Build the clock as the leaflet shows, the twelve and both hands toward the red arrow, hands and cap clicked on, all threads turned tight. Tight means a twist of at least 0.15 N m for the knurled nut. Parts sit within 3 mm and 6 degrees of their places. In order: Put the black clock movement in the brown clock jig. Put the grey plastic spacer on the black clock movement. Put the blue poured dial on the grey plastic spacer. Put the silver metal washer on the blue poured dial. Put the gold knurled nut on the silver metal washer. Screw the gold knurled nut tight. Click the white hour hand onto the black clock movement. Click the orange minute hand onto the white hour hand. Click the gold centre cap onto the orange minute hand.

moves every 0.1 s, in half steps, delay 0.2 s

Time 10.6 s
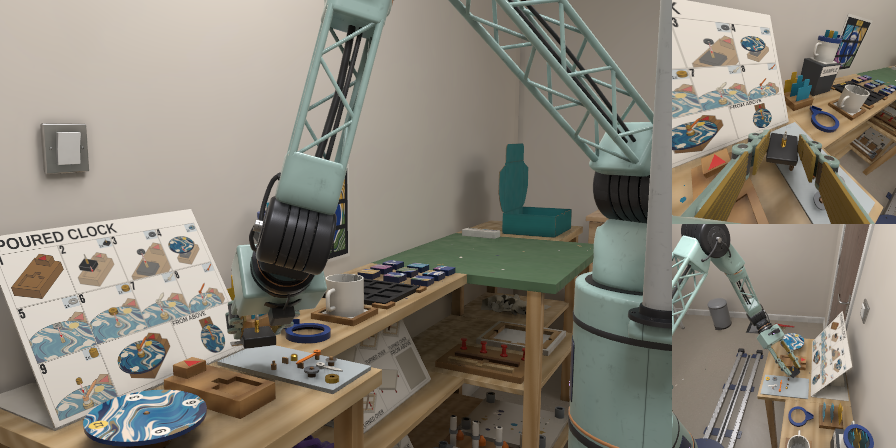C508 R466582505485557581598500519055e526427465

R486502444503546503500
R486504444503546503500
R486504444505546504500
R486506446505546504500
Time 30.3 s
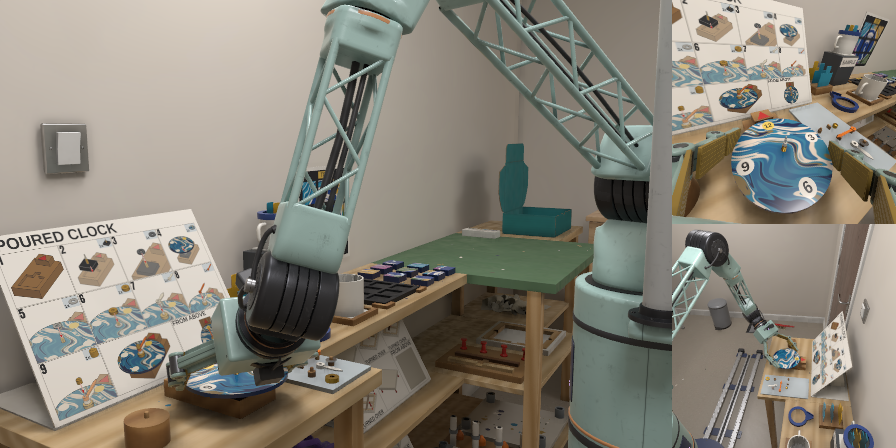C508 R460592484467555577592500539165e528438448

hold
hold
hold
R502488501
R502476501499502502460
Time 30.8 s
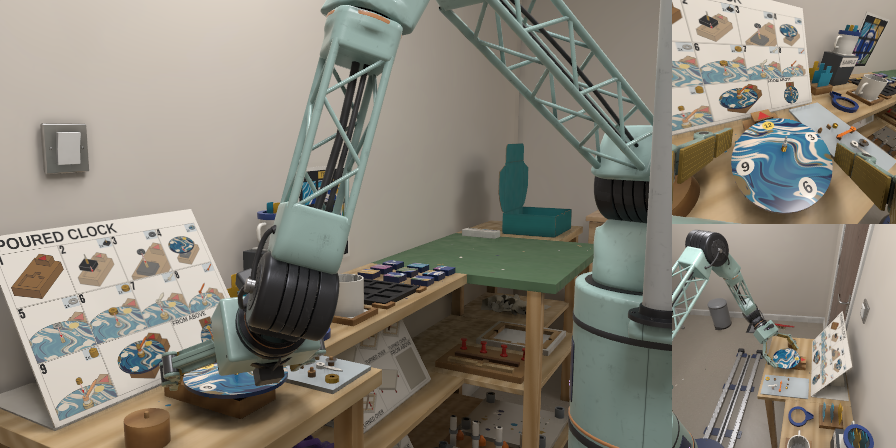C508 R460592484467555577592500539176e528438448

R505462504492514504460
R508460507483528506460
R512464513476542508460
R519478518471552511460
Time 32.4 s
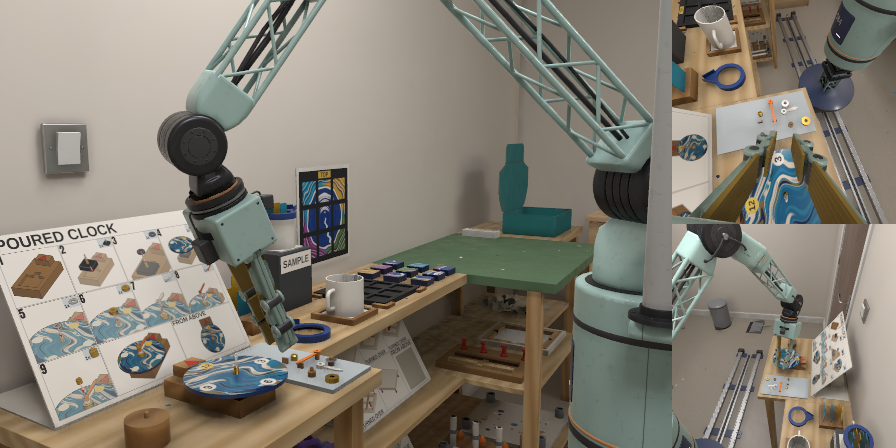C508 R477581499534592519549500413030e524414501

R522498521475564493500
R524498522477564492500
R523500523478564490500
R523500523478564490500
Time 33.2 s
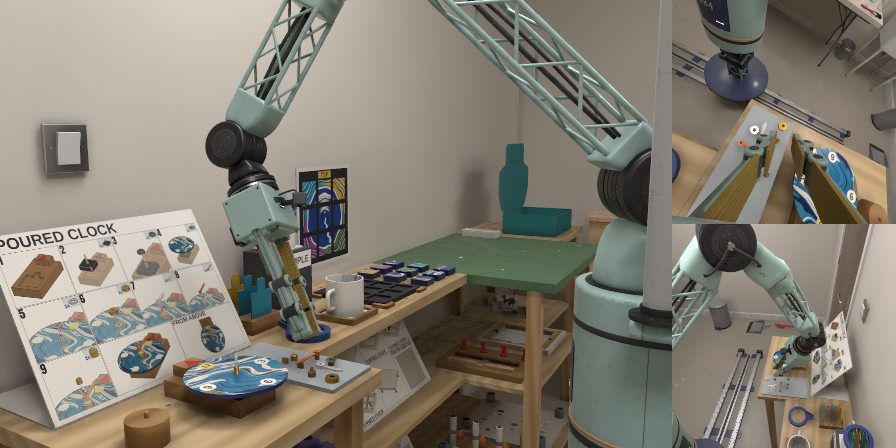C508 R488580509532583455453472416030e524411538

R522504521483562483500
R522506523483562481500
R522506523484560479500
R522510523485560477500
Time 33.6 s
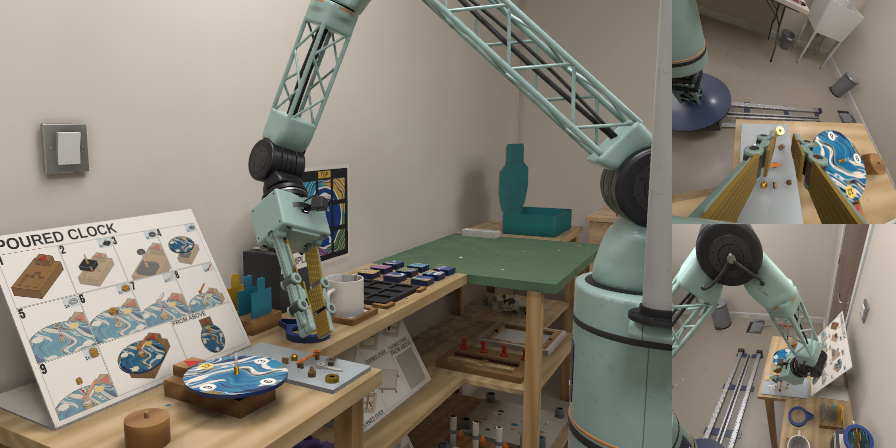C508 R492581513518575437421472445030e526411555

R520514520487560478500
R519518518487560476500
R515522516488558474500
R512524513490554475500
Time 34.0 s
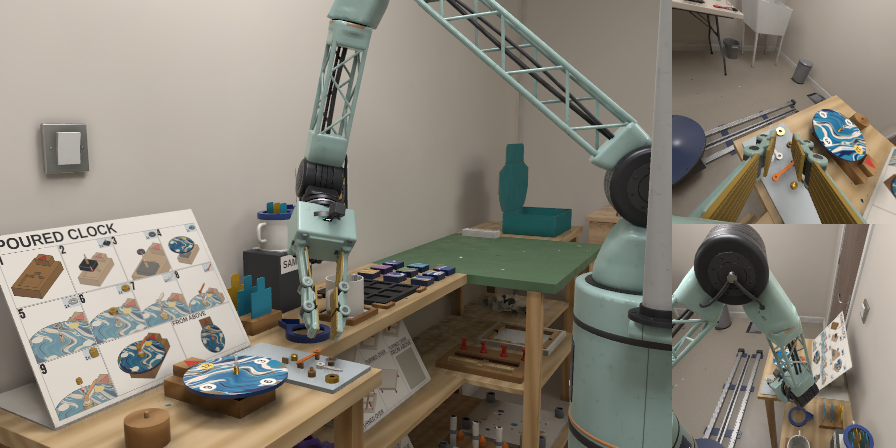C508 R496584517498567425402484488030e528414569

R508522507492542480500
R505516504496528488500
R501508503498512493500
hold
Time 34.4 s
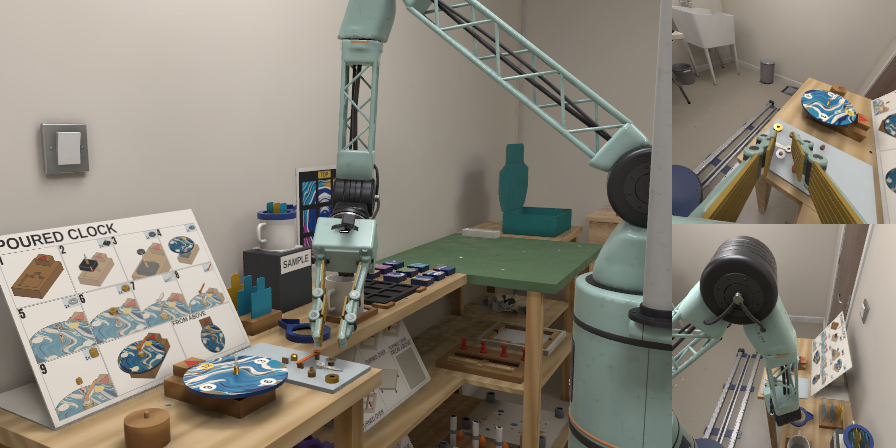C508 R498589519483563424402499521030e527418577

hold
hold
R501504498
R501506498
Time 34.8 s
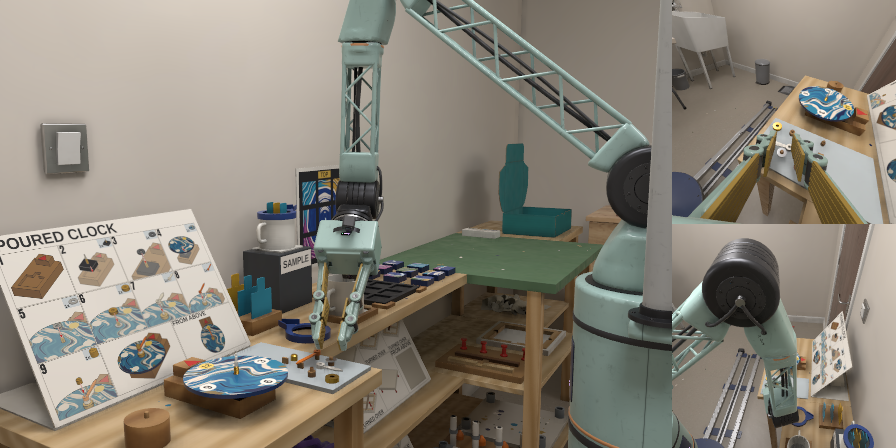C508 R498589519483563424402500522030e527418577

R501510498
R500514500
R500518500
R500518500500502500500
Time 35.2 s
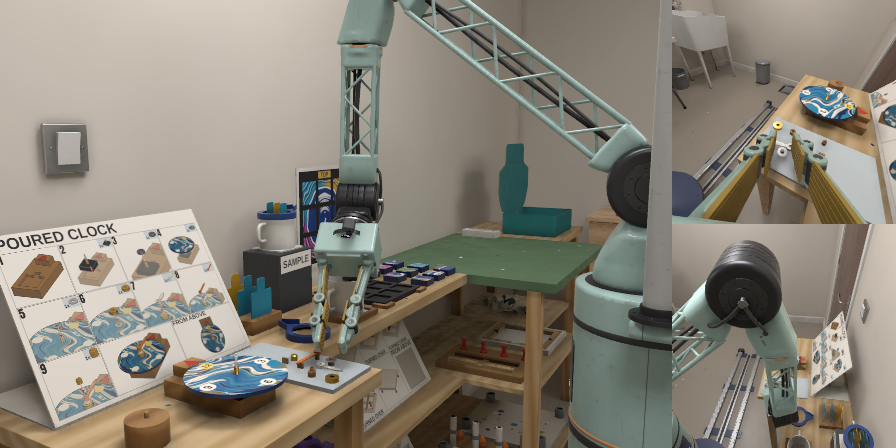C508 R498591519483563424402500522030e525420577

R500514500
R500508500
hold
hold
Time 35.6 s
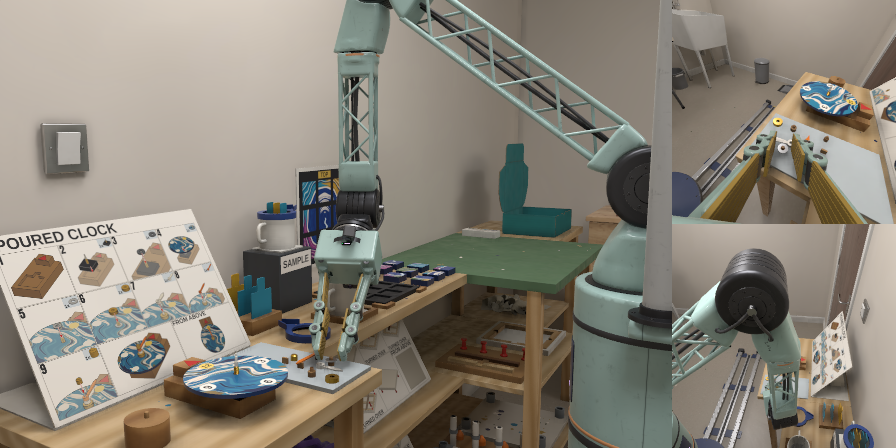C508 R498594519482563424403500523030e523423578

R500500500502500501470
hold
hold
hold
hold
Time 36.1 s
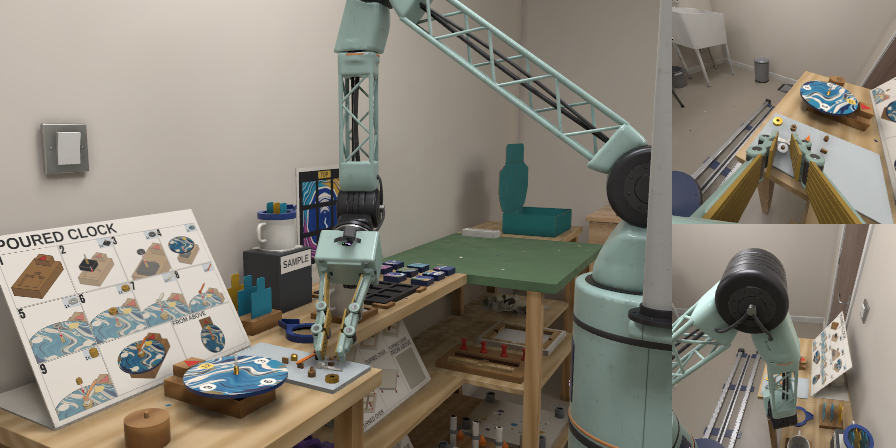C508 R498594519482564425403500523018e523423578

hold
R500492500
R499480497
R494460494500504500500
R486442486500508500500
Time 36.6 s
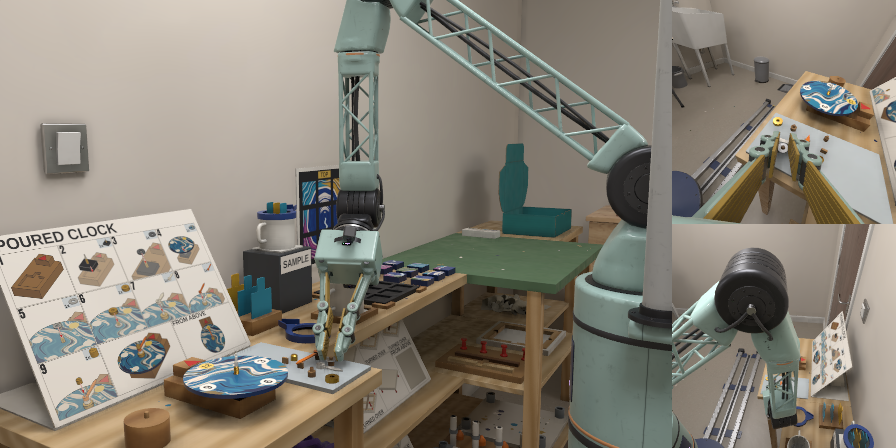C508 R498592518482563425403500523017e525421577

R470436470498514499500
R453442453498520499500
R438456441497522501500
R432468435499522504500
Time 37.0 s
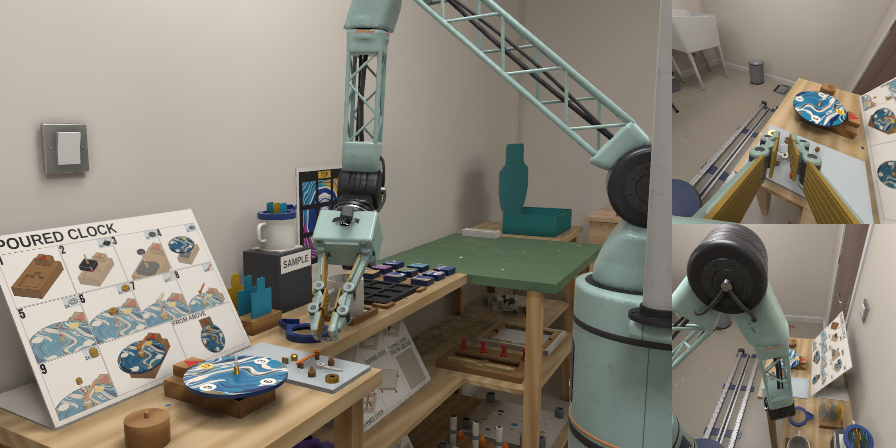C508 R493581514477564427405501531017e532409567

R427482431499524504500
R427488431499526504500
R427490433499526504500
R430492434499524504500
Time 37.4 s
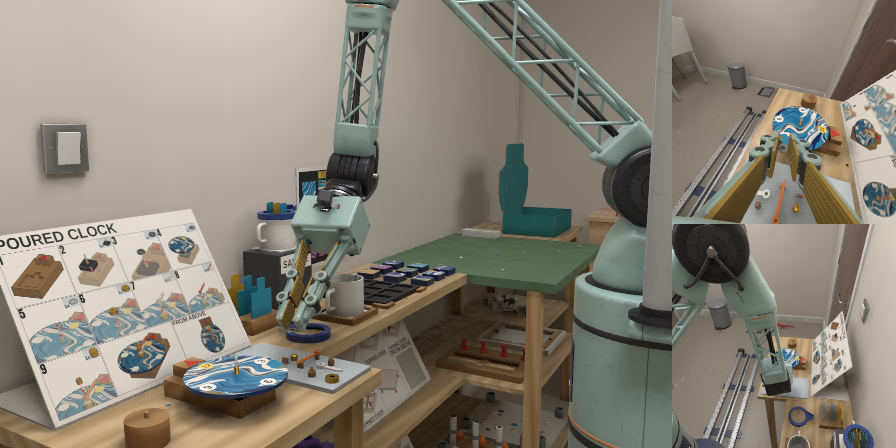C508 R479575500466564431411501545017e532405550

R440500442499520504500
R452508455499518504500
R471510475499514504500
R489512490
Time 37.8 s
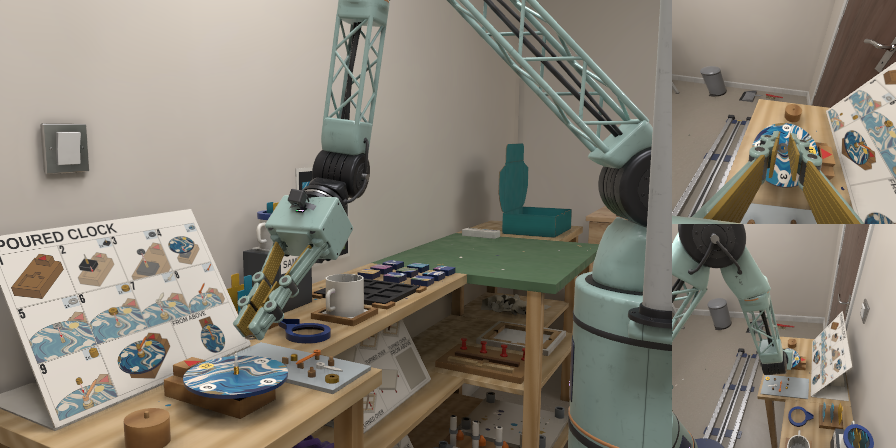C508 R465574486456564437418501558017e530405536

R498508499
R498504499500502500500
hold
hold
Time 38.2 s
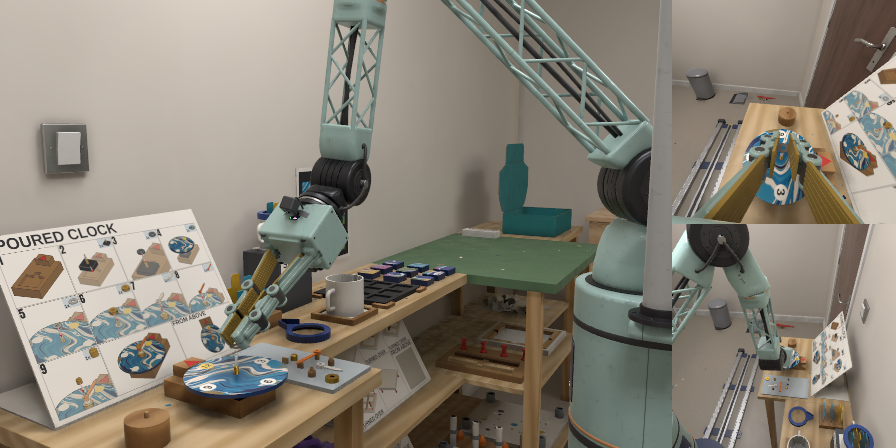C508 R462576484452563439421500562017e528407534

R500504500
R500508500
R500512500501500498500
R499516502
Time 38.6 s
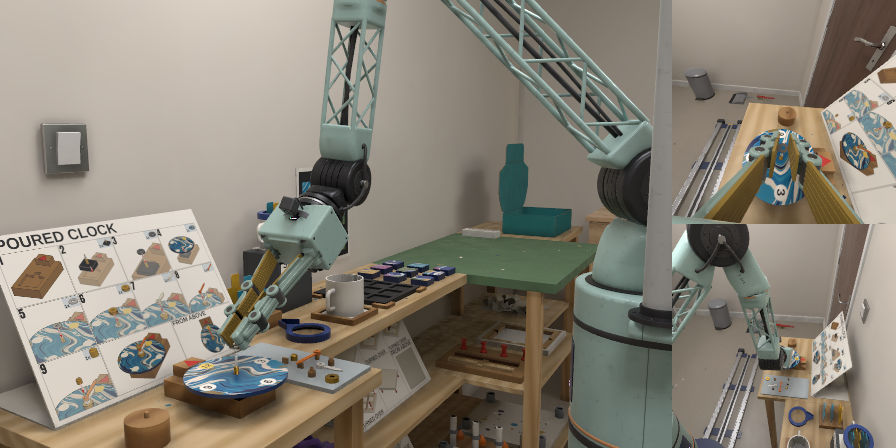C508 R462576484452563439421500562017e527407534

R500518500
R500520500
R500520500
R500522500
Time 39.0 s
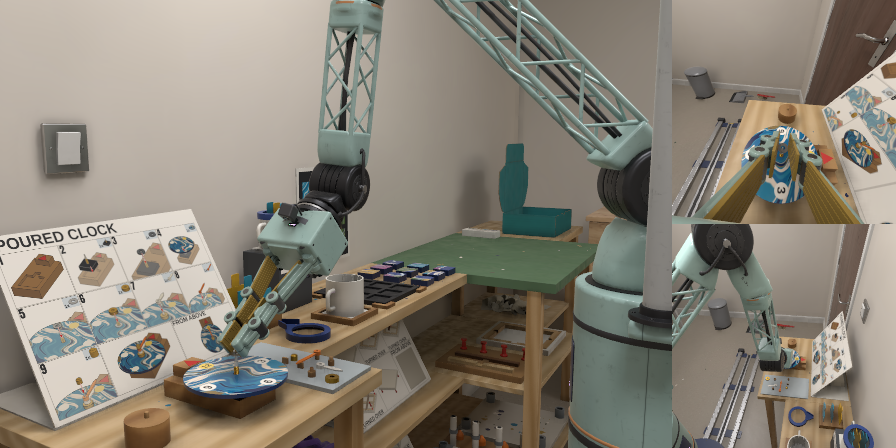C508 R462579484453564439421500562017e525410534

R500520500
R500518500
R500514500
R500510500
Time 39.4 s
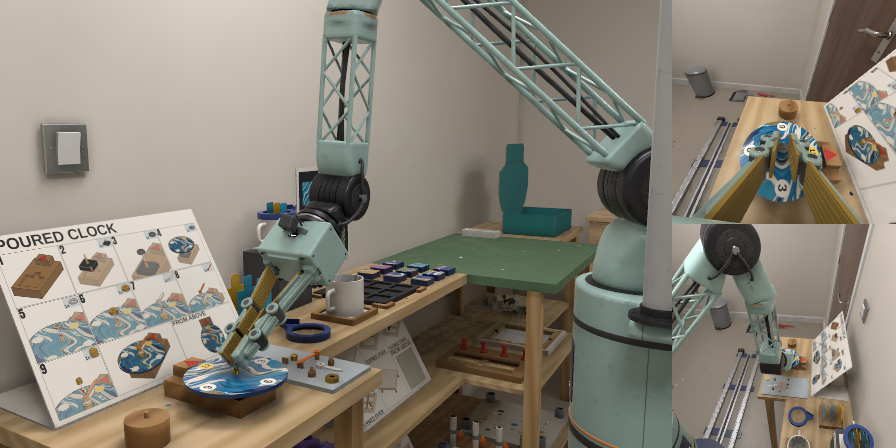C508 R462584484453564439421500562017e521414534

hold
hold
hold
R500500500500500500514
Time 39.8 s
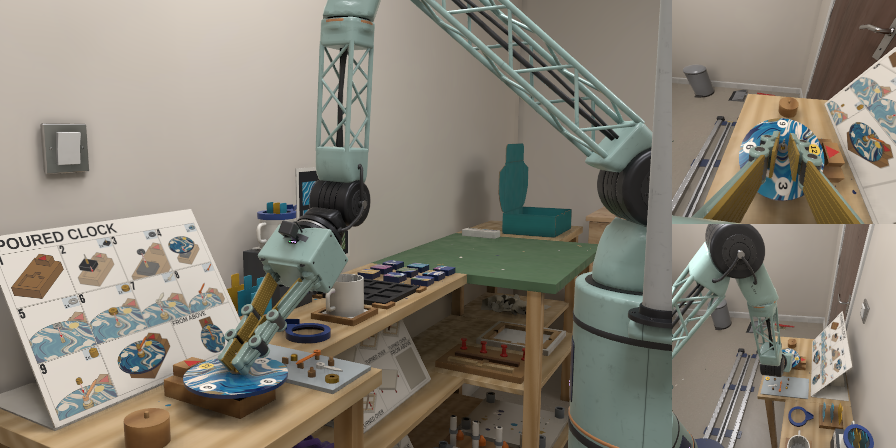C508 R462586484453564439421500562017e520415534

hold
hold
hold
hold
hold
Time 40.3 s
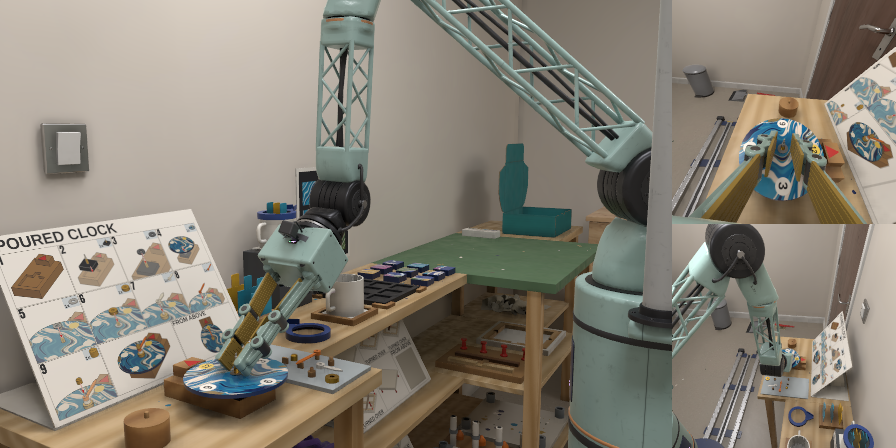C508 R462586484453564439421500562032e520415534

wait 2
R500488500
R500474500502498501500
R502454501505492504500
R506446502508486507505
R511456504515472516500
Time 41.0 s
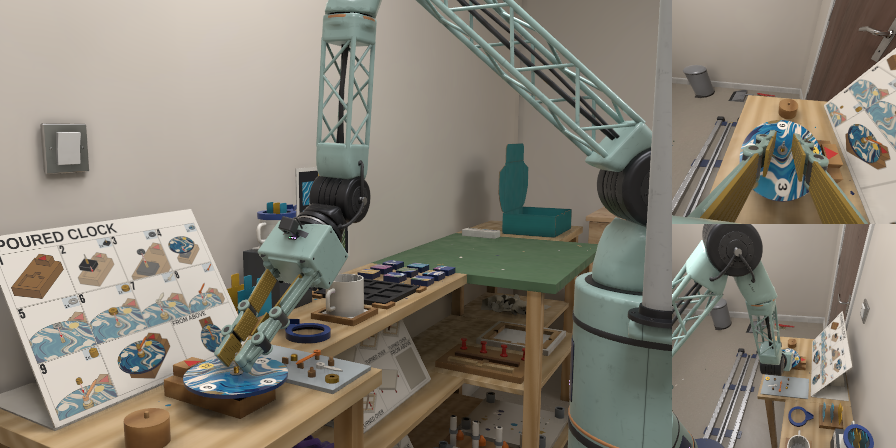C508 R462582484453564439421499561032e524410534

R515474505523458523500
R518490509527450525500
R523494508526448527500
R523500508526448527500
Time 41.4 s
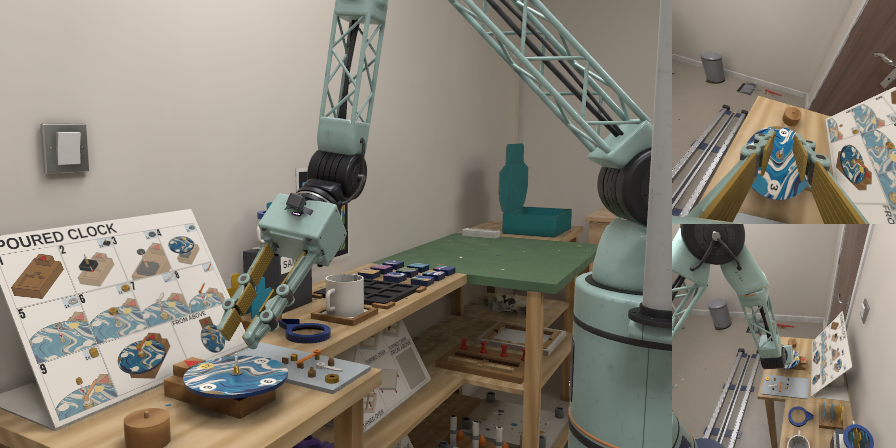C508 R465574485459566438410480539037e532403536

R523502508527446525500
R523502508525446524500
R523504508525448524500
R523506508525448524500
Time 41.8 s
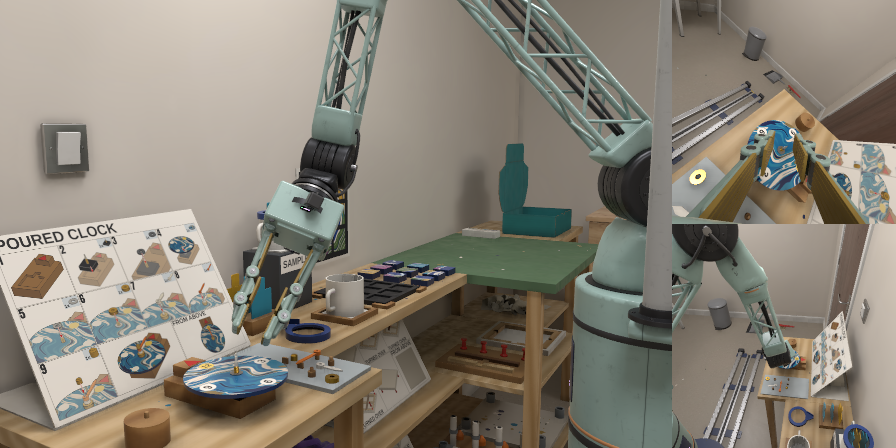C508 R471573487471572437411456491037e535401537

R521504508525446524500
R518504509523446523500
R521504508523446523500
R523506508523446523500
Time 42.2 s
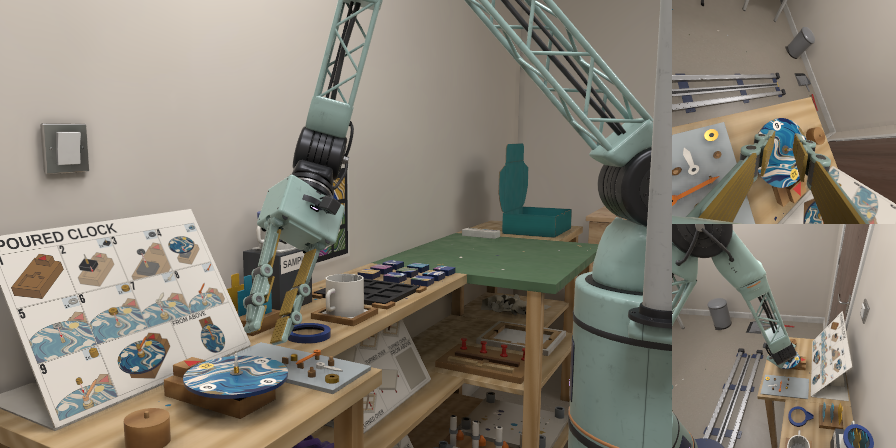C508 R475574489480578441433445450037e537399536

R521506508522444523500
R521506508522444521500
R521504508522444521500
R521504506520444520500
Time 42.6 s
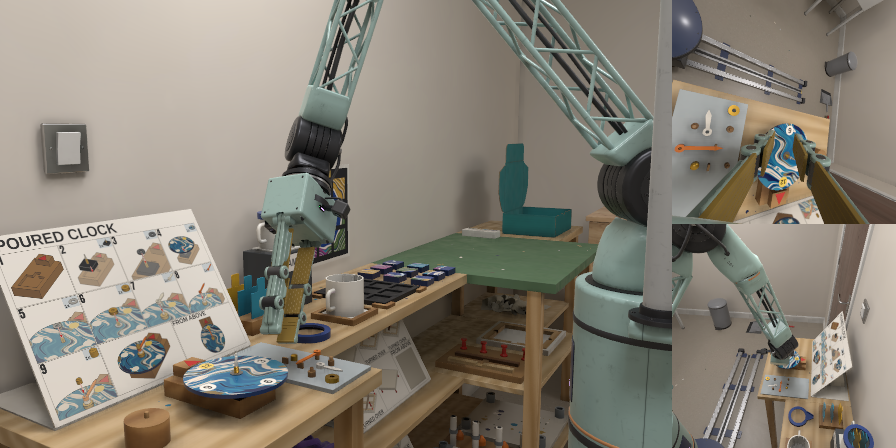C508 R479575491488584446466446423037e539397533

R521506508520444520500
R520508509520444520500
R521506508518442519500
R519508507519442518500
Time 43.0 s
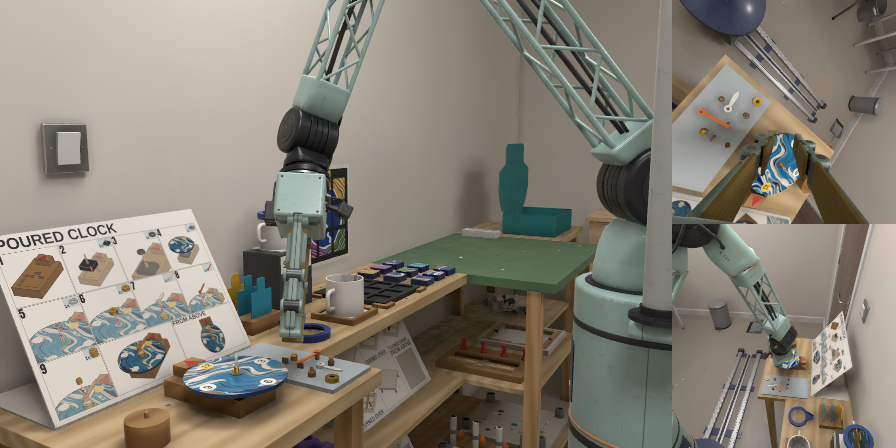C508 R484577493495590457516458411037e542395529

R521508508520440516500
R521506508518440515500
R519508507516440514500
R519508507516440514500
